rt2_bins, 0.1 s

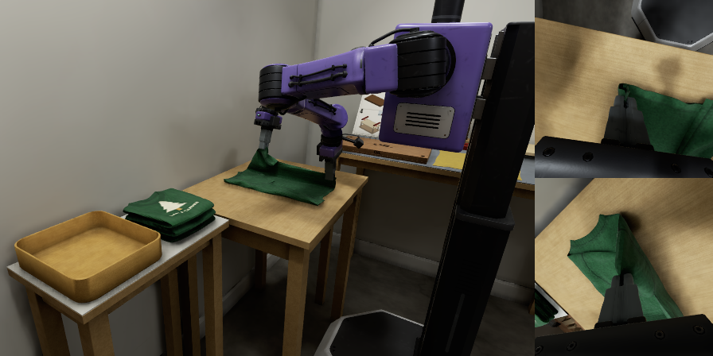R 591 -126 838, 0 30 -95, -36 -89 -28, 3. L 324 -130 774, 0 -18 -98, -1 98 -18, 4. Base. Camera -11 920 1149, 46 -82 -34, -87 -50 4

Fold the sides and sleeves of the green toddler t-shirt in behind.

0 128 135 127 124 129 122 242 128 130 127 125 128 127 241 128 128 128
